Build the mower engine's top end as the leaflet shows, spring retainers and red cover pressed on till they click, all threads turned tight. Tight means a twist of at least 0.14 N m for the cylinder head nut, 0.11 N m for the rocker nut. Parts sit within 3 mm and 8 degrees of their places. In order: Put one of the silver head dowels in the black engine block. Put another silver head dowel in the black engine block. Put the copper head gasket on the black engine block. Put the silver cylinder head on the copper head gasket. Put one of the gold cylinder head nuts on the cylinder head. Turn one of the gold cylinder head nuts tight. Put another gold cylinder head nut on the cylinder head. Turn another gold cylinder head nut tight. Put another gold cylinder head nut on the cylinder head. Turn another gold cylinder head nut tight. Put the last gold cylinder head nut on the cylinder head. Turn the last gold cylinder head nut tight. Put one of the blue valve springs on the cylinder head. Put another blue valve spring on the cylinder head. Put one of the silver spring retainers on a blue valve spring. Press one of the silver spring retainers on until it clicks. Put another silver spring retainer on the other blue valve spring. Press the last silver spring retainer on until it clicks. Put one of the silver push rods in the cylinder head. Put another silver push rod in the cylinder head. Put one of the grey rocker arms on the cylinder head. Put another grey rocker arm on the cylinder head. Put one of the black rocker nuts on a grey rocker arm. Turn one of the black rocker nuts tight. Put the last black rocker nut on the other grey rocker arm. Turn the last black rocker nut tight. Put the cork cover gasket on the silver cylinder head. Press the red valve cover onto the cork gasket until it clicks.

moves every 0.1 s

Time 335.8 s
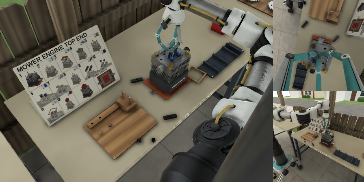C552 R535694455500600500451500587017t500486698i512507698m486508699e597633388

R515522505
R506519501
hold
hold
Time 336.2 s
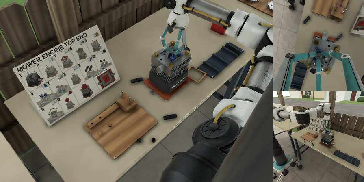C552 R539700457500600500449500586017t500486698i512507698m486508699e599633386

R500500498t500506499i488495496m513492495
hold
hold
hold
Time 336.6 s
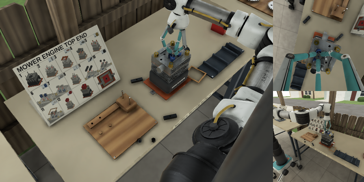C552 R539701457500600500449500586017t500486699i512507698m486507699e599633386

hold
R499498498
Ri489495496m514494495
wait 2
R499500498
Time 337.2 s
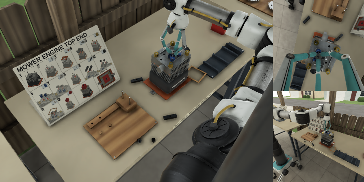C552 R539701457500600500449500586017t500486699i512507698m486507699e599633386

R499501498
hold
hold
R500501498
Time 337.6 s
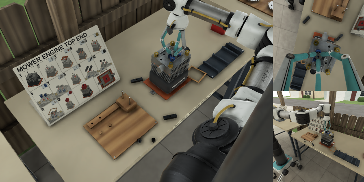C552 R539702457500600500449500586017t500486699i512507698m486507699e599633386

R500503498
R500503498
hold
hold
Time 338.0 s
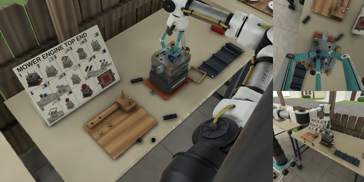C552 R539703457500600500449500586017t500486699i512507698m486507699e599633386

Rt499507498i490494497m515495495
hold
hold
R500502498t499507498i489495496m512494496
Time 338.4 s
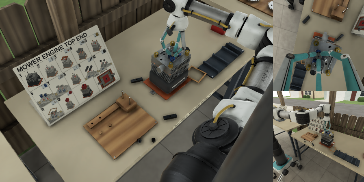C552 R539703457500600500449500586017t500486699i513506699m487508699e599633386

R500504498t499505498i492497497m509495497
R500505498t500502499i497499499m503498499
Rt500499500i501500500m500501500
Rt500499500i501500500m499501500
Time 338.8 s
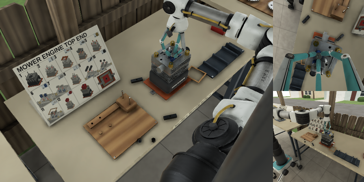C552 R539704457500600500449500586019t500485699i514507699m486508699e599633386

Rt500498500i502501500m499501500
Rt500498500i502501500m498501500
Rt500495500i504503500m496503500
Rt500495500i504503500m496502500
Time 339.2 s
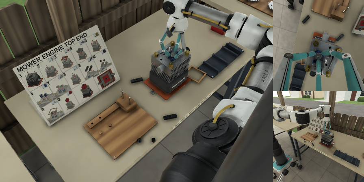C552 R539705457500600500449500586027t500481699i517509699m483511699e599633386

hold
hold
R500497499
R500494499
R500490499t500502500i498499500m501499500
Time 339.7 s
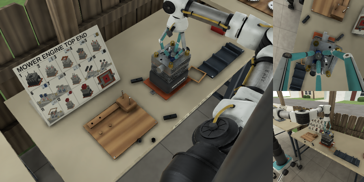C552 R539704457500600500449500586031t500478699i519511699m481511699e599633386

R501490499t500507500i493497500m506496500
Rt500502499i496498499m503498499
Rt500513496i483491494m517490494
Rt500502501i498499501m502499501
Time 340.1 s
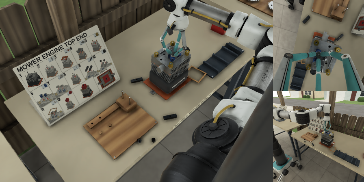C552 R539702457500600500449500586008t500488697i508505696m492505696e599633386

Ri499500502m500500502
Rt500498503m496503504
Rt500511496i486492494m514492494
R499499498t500502500i500499500m501499500
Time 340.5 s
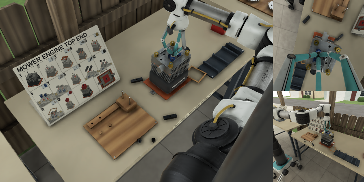C552 R539702457500600500449500586000t500492698i505503697m495503697e599633386

R499503498i503501501m498501501
R499506498
R500509498
R500512498i502502501m498502501
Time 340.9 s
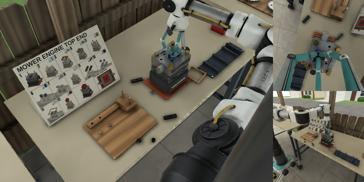C552 R539703457500600501449499586009t500488700i509505698m491505698e599633386

R500512498i503502502
Ri503503502m497503502
R500503499
R500497499t500496500i507505503m494505503
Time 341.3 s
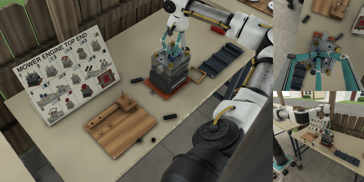C552 R539703457500600501449499586009t500488700i509505698m491505698e599633386

R500495499t500489500i513509503m488508503
Rt500488500i517510503m485510503
Rt500493500i512507501m492505500
Rt500499500i506505500m499500499
